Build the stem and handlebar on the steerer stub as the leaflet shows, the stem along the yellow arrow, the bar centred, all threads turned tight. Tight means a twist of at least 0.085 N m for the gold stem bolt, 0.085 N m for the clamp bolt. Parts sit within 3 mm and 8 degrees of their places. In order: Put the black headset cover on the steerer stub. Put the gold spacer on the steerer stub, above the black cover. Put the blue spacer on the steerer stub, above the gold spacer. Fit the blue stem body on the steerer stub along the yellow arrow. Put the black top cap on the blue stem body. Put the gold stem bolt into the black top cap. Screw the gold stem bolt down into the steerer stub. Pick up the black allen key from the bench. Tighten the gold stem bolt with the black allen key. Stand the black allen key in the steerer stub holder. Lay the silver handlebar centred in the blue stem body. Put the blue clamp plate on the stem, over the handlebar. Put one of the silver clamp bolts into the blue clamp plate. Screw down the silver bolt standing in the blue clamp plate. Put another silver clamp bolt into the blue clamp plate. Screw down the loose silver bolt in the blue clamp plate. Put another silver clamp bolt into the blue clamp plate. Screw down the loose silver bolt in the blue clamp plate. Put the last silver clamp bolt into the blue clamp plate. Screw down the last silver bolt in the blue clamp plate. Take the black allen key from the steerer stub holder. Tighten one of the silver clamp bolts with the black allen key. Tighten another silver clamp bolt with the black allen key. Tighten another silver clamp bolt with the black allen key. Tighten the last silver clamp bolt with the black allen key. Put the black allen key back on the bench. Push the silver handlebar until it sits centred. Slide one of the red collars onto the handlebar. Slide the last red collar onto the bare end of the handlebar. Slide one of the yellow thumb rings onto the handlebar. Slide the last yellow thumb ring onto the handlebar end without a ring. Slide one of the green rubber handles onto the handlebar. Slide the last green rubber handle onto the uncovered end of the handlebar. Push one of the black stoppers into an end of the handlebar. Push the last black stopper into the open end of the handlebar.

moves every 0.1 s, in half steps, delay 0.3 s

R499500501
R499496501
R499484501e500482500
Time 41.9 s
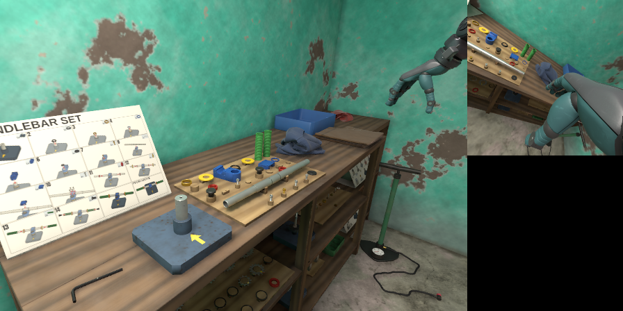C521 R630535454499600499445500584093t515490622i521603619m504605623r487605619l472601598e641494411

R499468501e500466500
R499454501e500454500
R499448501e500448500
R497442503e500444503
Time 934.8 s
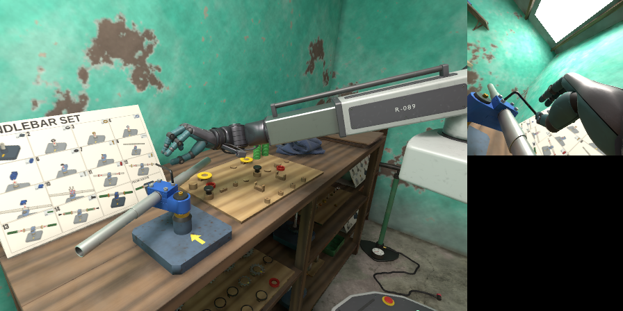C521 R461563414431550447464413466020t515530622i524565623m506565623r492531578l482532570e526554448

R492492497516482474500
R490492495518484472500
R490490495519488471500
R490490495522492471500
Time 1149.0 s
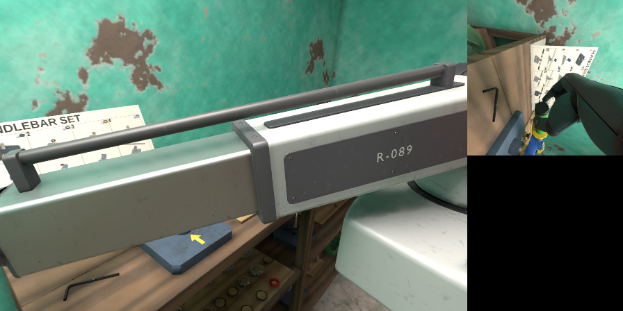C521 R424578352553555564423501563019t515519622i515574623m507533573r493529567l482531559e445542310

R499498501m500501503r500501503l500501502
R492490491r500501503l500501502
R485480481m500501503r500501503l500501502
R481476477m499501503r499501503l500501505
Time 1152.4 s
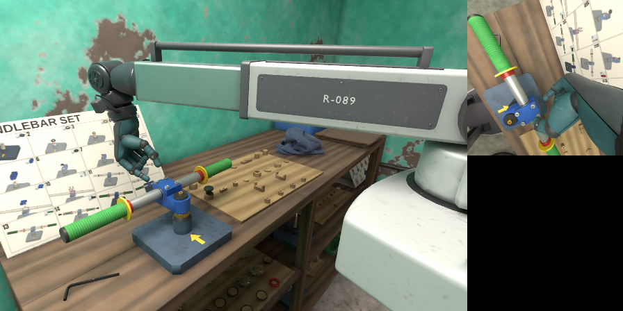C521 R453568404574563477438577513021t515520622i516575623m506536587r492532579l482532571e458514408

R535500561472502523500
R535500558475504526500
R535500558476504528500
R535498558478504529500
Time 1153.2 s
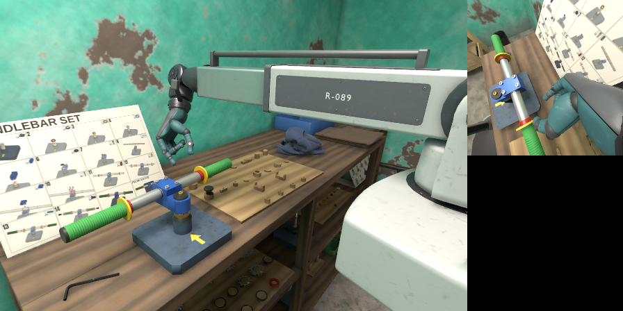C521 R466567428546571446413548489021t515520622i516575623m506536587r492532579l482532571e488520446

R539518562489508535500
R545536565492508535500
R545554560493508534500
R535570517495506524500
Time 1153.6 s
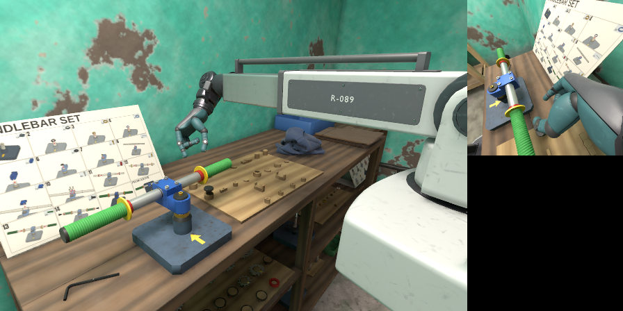C521 R474569441524573437403522489021t515519622i516575623m506536587r492532579l482532571e506527460

R521580472498504513500
R510568455
R504548461
R502526479
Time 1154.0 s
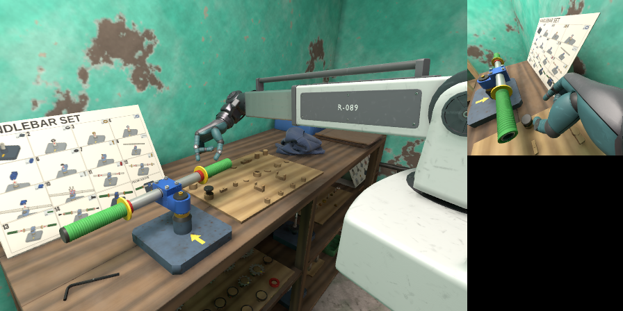C521 R481582448504573432400500494021t515519622i516575623m506536587r492532579l482532571e519544463

hold
hold
hold
hold
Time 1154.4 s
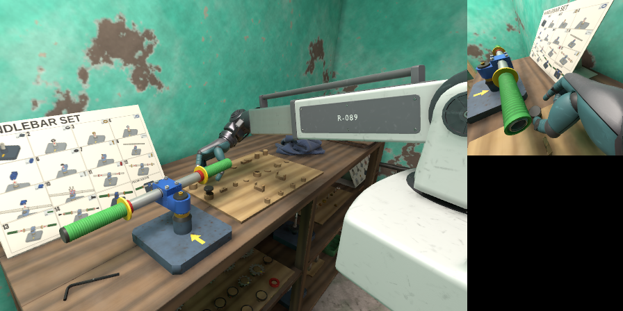C521 R482591441503574432400500494021t515519622i516575623m506536587r492532579l482532571e520549458

hold
R501500499
hold
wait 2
R500510494
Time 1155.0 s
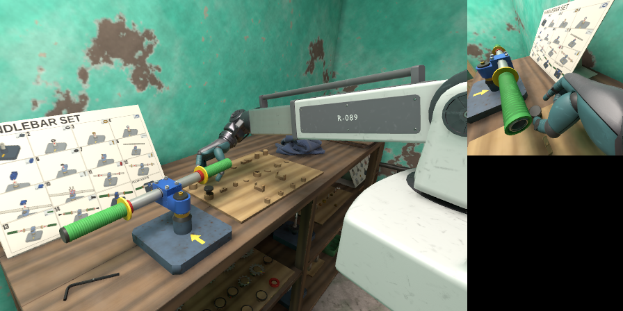C521 R482591440504574432400500494021t515519622i516575623m506536587r492532579l482532571e520549458

R501520483
R501522480
R501520483
R502512490
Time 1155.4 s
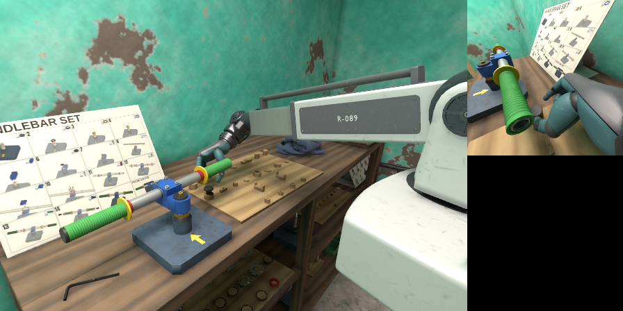C521 R482593439504574432400500494021t515519622i516575623m506536587r492532579l482532571e520551456

hold
hold
Rt500502500
Rt500505500i500497500
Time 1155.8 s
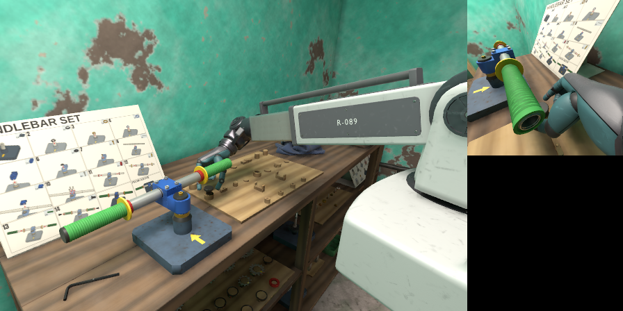C521 R482596436504574432400500494021t515519622i516575623m506536587r492532579l482532571e521554454

hold
Ri499497500
Rt499503500i499497500
Rt500503500
Rt500503500i500496500
Rt500503500i500496500
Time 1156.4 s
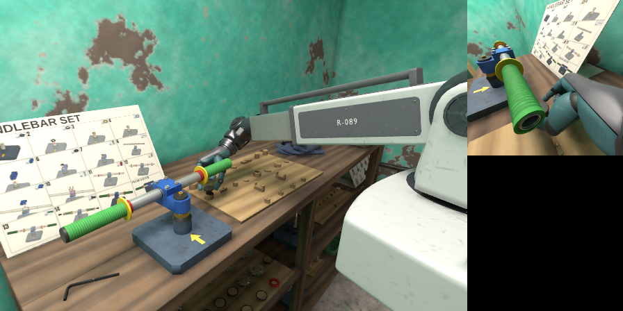C521 R482596436504574432400500494014t515524622i515572623m506536587r492532579l482532571e521553454

Rt500504500i501496500
Rt500501500i500498500
Rt500506498i501493499m500499498r500499497l501500499
Rt501510497i501489498m500498496r500499496l502499496
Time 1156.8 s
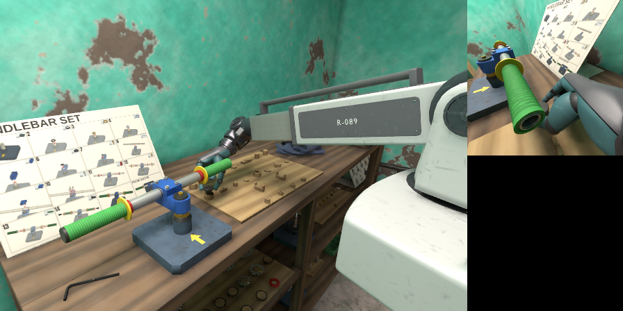C521 R482596436504574432400500494011t515527622i515569623m506536587r492532579l482532571e521553454

Rt501512497i502488498m500498496r500499496
Rt501513497i502488498m500498496r500499496l502499496
Rm500498496r500499496l502499496
Rm500498496r500499496l501499496
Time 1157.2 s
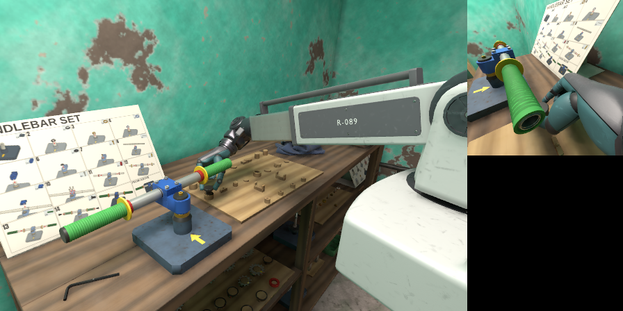C521 R482596436504574432400500494009t515527622i515567623m506535584r492531576l483531567e521553454

Rt501512496m500499496r500499496l501499496
Rt501509497i501491498
Rt500503499i500497499m500500501r500500501l500500501
Rt500499500i500501500r500501502
hold
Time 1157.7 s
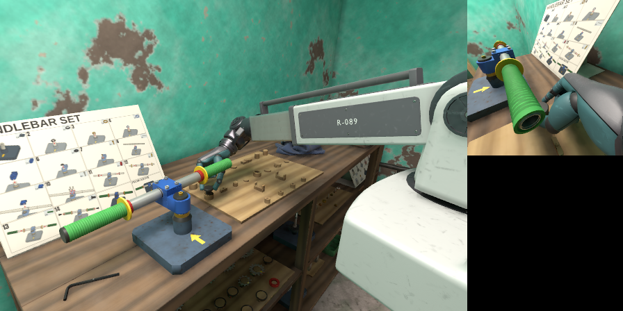C521 R482596436504574432400500494007t515528622i516567623m506532580r492529572l484530562e521553454

Rt500499500i500501500l500501502
Ri500501500m500501501
Rt500497500i500503500
Rt500496500i500504500
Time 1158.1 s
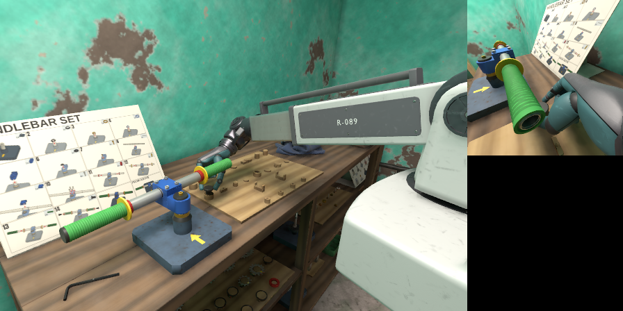C521 R482596436504574432400500494010t515526622i516569623m506532580r492530573l483530563e521553454

Rt500497500i500503500r500500501
Rm500501503r500500502l500501503
Rr499501503l499501504
R499502501m500501503r499501503l499501505
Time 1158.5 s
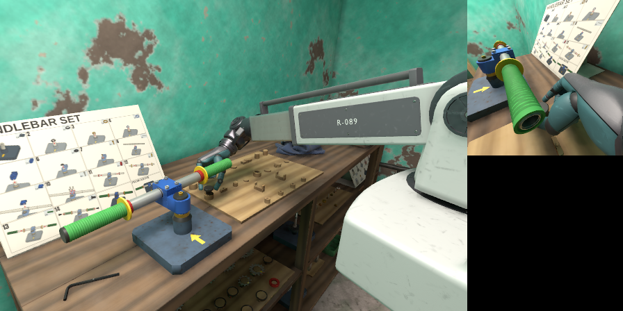C521 R482596436504574432400500494015t515523622i516572623m506533581r492530573l483530564e521553454

Ri499500500m500501502l500501503
R501502501m500501502r500500501l500501502
Rt500502500m500502502l500501502
Rt500505500i500497500
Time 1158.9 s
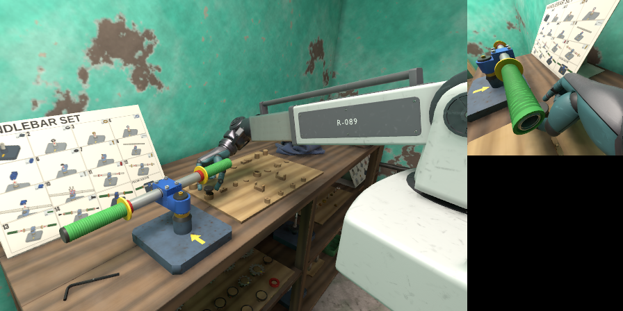C521 R482596436504574432400500494017t515522622i516573623m506534585r491531577l482531569e520554454

Ri500495500
Rt500504500
Rt500504500i500495500
Rt500499500i501494499
Rt500503499
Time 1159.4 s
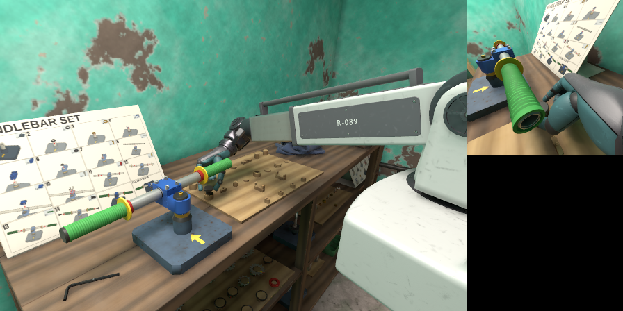C521 R482596436504574432400500494012t515526622i515570623m507536587r491531578l482532570e521554454

Rt500509497i501491499m500499497r500499496l501500498
Rt501515495i501490498m500498496l502499496
Ri501489498m500498496r500499496
Rt502513497i502488498m500498496r500499496l502499496
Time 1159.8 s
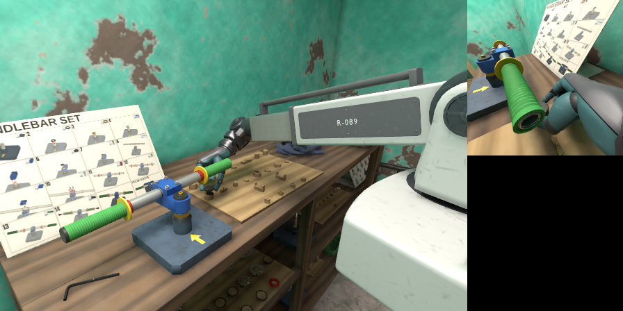C521 R482596436504574432400500494011t515525622i515566623m507536587r491531578l482532570e521554454

Rt502512497m500498496r500499496l501499496
Rm500499496r500499496l501499496
Rt501509498i501491499
Rt500504499i500498500m500500501r500500501l500500501
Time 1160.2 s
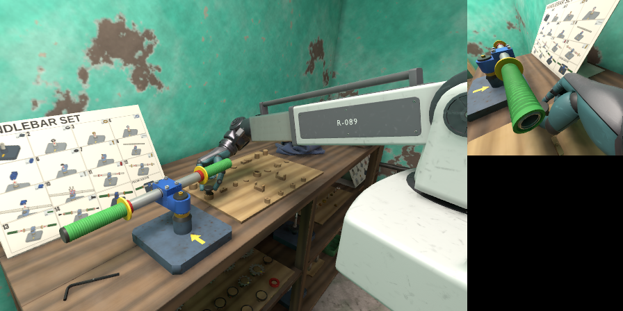C521 R482596436504574432400500494008t515528621i515567623m507534582r492530574l483531565e521554454

Rt500501499i500501500m500501503r500501502
Rt500500499i500502500
Ri500502500l500501502
Rt500499500
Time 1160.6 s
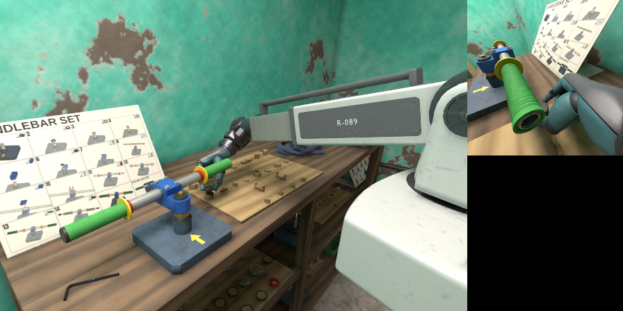C521 R482596436504574432400500494009t515526622i515566623m507533579r492529572l483530562e521554454

Rt500498500i500503500
Rt500496500i500504500
Rt500497500i500504500m500500501r500500501l500500501
Rt500499500m500501503r500500502l500501503
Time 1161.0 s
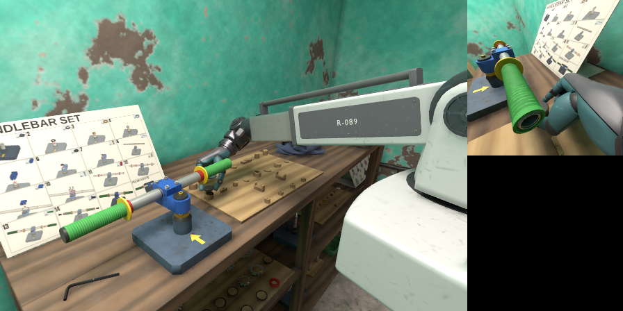C521 R482596436504574432400500494011t515525621i515569623m507534582r492530574l483531564e521554454

Rr500501503l499501504
Rm500501503
Rm500501502r500501502l500501502
Ri500499500m500501502l500501503
hold
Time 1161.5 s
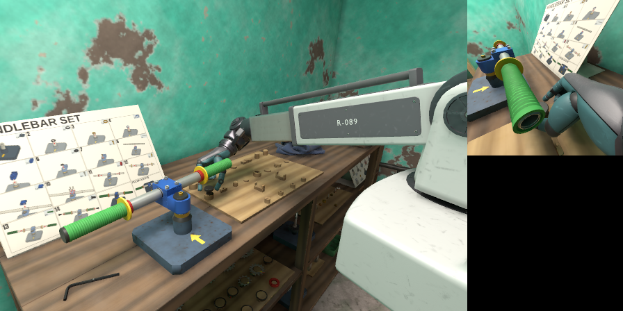C521 R482596436504574432400500494017t515522621i515573623m507536586r492531577l482532568e521554454

R500500503494500500500
R500500503489500500500
R500502503486500500500
R501502504486500500500
R501502504486500500500
R500502503486500500500
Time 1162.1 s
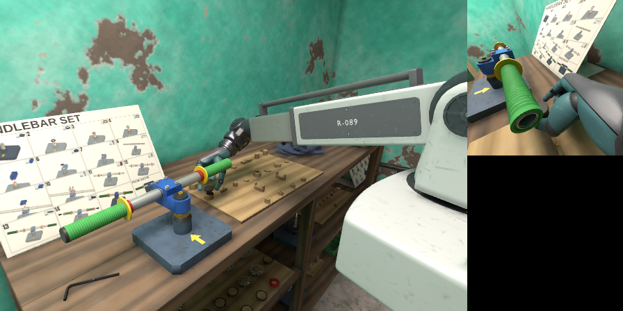C521 R482596436504570429400500494017t515522621i515572623m507536586r492532578l482532570e520556456

hold
hold
hold
Rt500502500i500492499
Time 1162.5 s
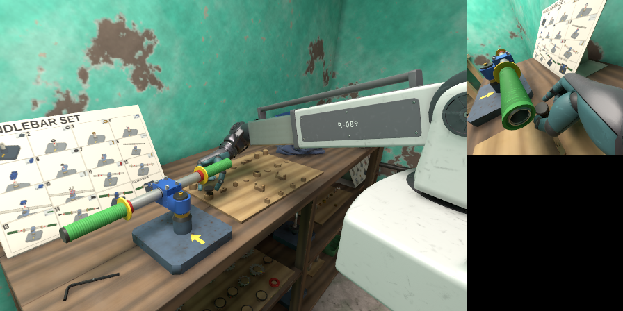C521 R482596436504562422400500494017t515522621i515572623m507536586r492532578l482532570e520559459

Rt500504500i500490499
Ri500492499
Rt500499500i500501500
Rt500504499i500497499m500500499r500499499
Rt501509498i501493499m500498496r500499496l501499497
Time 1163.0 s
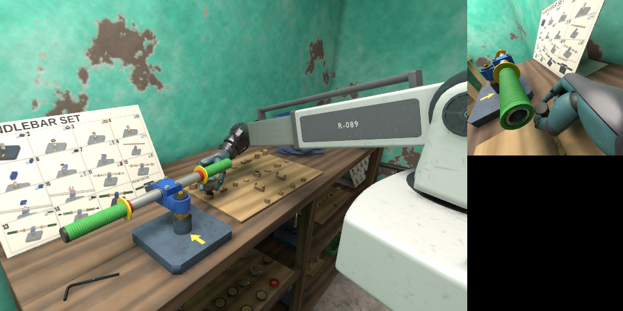C521 R482596436504562422400500494013t515524621i515567623m507536586r492532578l482532570e520559459

Rt501512497i502489498
Rm500498496r500499496l502499496
Rt501511497i502487497m500498496r500499496l502500496
Rm500498496r500499496l502500496
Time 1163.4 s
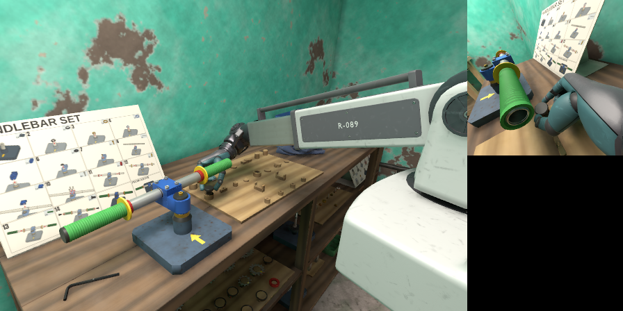C521 R482596436504562422400500494011t515525621i515566623m507536585r492531577l482532570e520559459

Rm500499496r500499496l501499496
Ri501489498m500499496r500499496l500499496
Rt501512497m500499496r500499496l500499496
R501494501m500499496r500499496
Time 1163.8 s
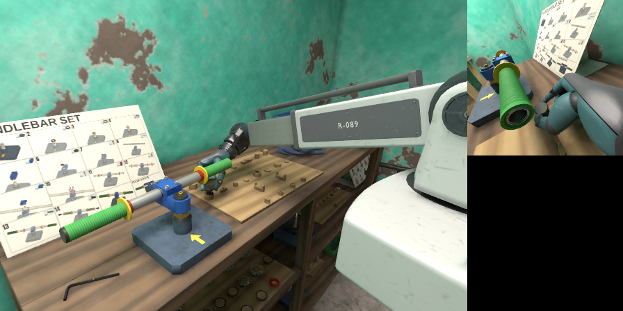C521 R482596436504562422400500494008t515525621i516565623m507533580r492530572l484531563e520559459

R501486501m500499496r500499496l501500498
R501480501m500500496r500500496l500501498
R501476501
R500482503
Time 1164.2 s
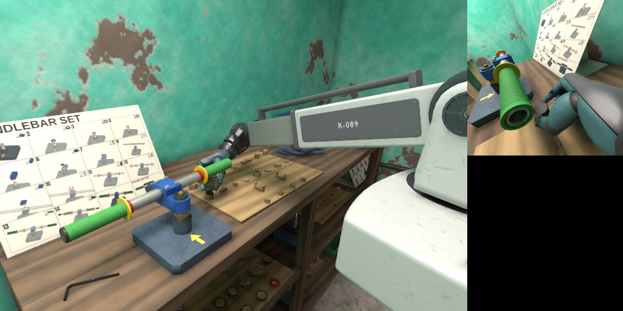C521 R482595436504562422400500494008t515525621i515565623m507532575r492529568l483530559e520558459

R500492503m500501498r500500497
R500498500
hold
hold
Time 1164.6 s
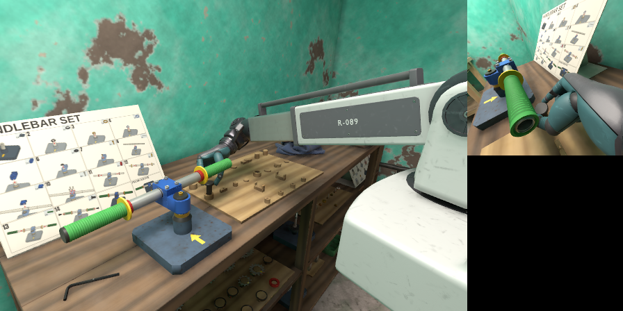C521 R482591436504563422400500494008t515525622i515564623m507532572r492529565l483531557e520555459

R505498520
R510496537
R513494543499500499500
R511494541497502497500
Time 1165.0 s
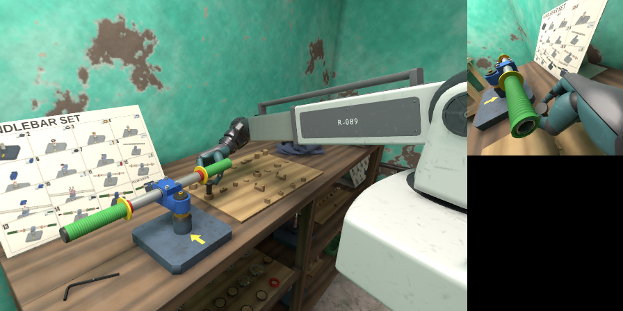C521 R483591438504562422400500494009t515525622i515564623m507533570r492528564l483531557e520555460

R514494536493508490500
R516494529491512481500
R513494520488514478500
R512494513488516478500
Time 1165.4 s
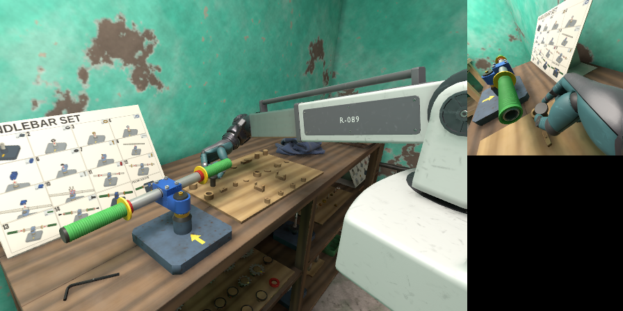C521 R485590446504560420400503497009t515525622i515564623m507533570r492528564l483531557e522554468

R512496510488516478500
R512496507487516477500
R513496505487516477500
R511496503488516478500
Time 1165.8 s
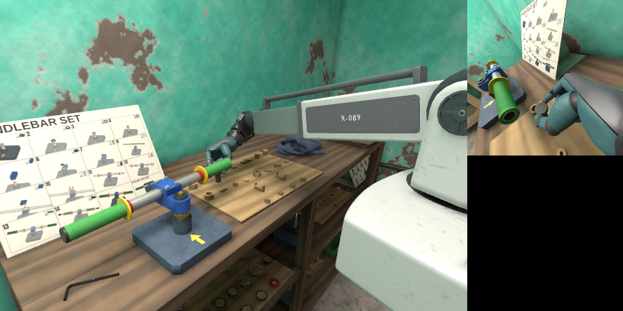C521 R488588449504552414402520508009t515525622i515564623m507533570r492528564l483531557e525553470

R511498503488514478500
R511498503488514478500
R510498502488516478500
R511496500487516477500
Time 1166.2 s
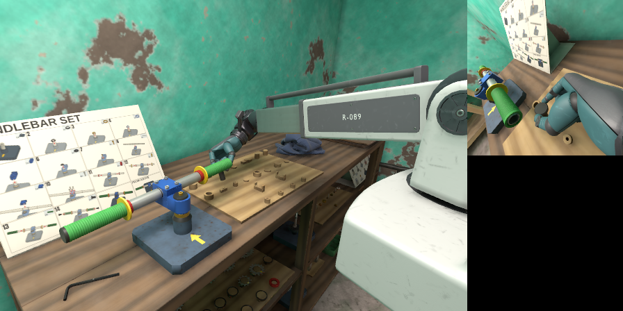C521 R491587450502542409409538516009t515525622i515564623m507533570r492528564l483531557e527552470

R511496500487516477500
R511496500488516478500
R511498500488516478500
R511498500488516478500
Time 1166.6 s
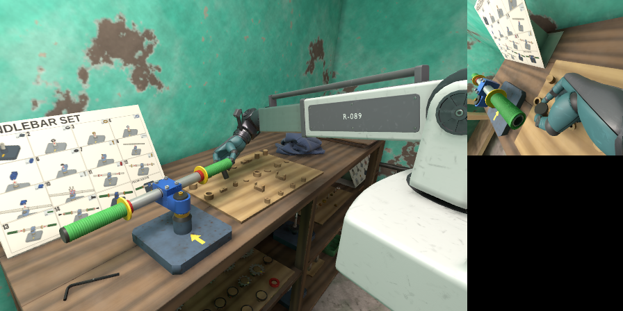C521 R493586450497533406419555522009t515525622i515564623m507533570r492528564l483531557e529550470

R511496500489518480500
R510496499489518480500
R510496499488518478500
R511496500489518477500
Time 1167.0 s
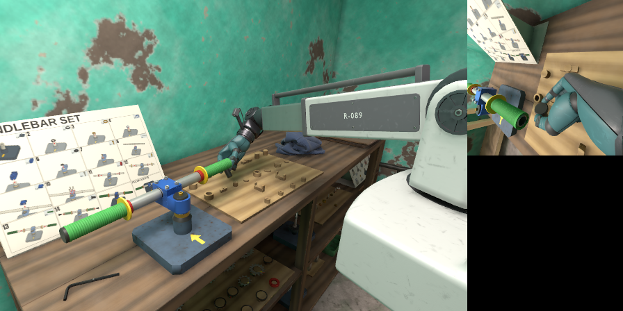C521 R495585449489526404433569526009t515525622i515564623m507533570r492528564l483531557e532549468

R513496499491518478500
R511496498489518480500
R510496499489518480500
R511496500489518480500
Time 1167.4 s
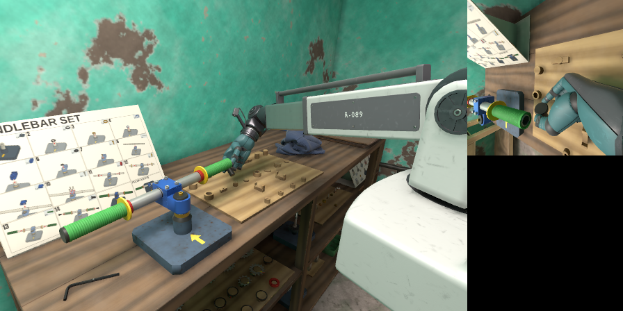C521 R497584449479520404449581528009t515525622i515564623m507533570r492528564l483531557e535547466

R513496499489520480500
R513496499491520478500
R513496499491520478500
R511496498491520481500
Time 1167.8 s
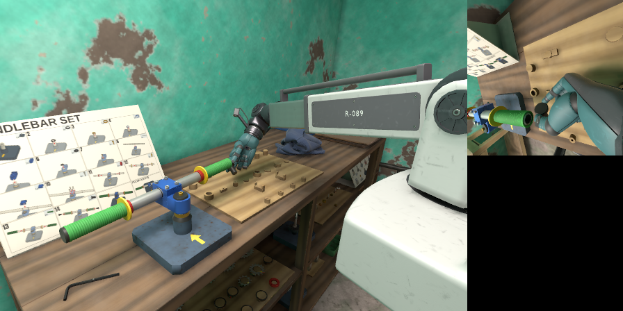C521 R499583448468517407467590527009t515525622i515564623m507533570r492528564l483531557e537545464

R511496498491520481500
R510496499489520480500
R510496499489520480500
R511494498492520480500
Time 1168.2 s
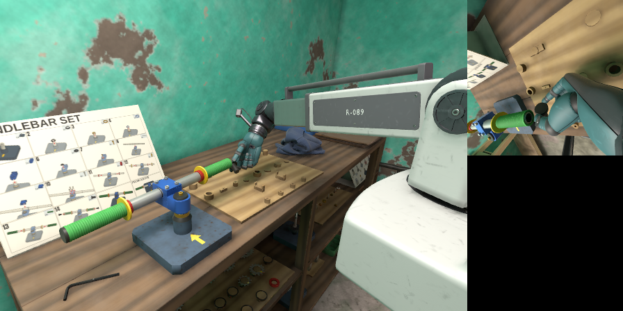C521 R501582448456516411485596524009t515525622i515564623m507533570r492528564l483531557e540543461

R511494498492520480500
R513496499491520481500
R513496499491520481500
R511494498491520481500
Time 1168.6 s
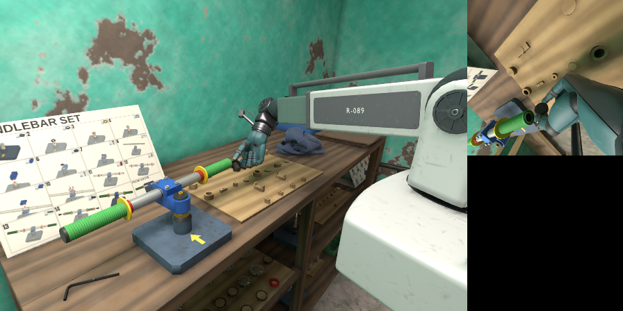C521 R503581447445518418504598518009t515525622i515564623m507533570r492528564l483531557e542540459

R510494499492522480500
R510496499492522480500
R510494496492522483500
R510494496492522483500
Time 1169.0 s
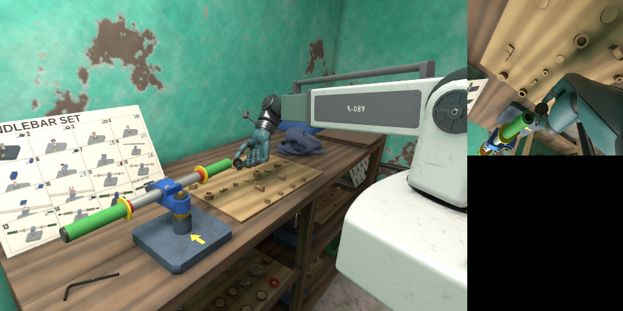C521 R506580447436521427521597510009t515525622i515564623m507533570r492528564l483531557e544537456

R511494498492522480500
R511494498492522480500
R509494497492522483500
R509496497492522483500
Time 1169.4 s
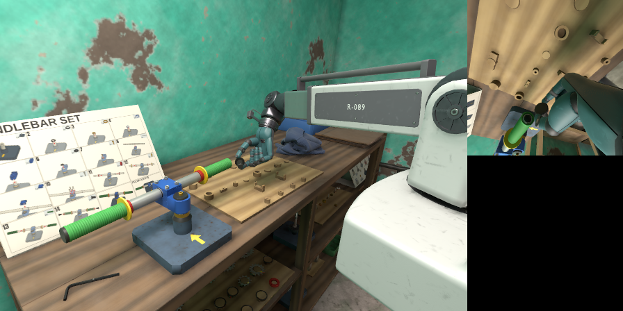C521 R508579446427527437536593499009t515525622i515564623m507533570r492528564l483531557e546534453

R511496498494522481500
R511494498494522481500
R509492497492524483500t502513497
R509494497492524483500
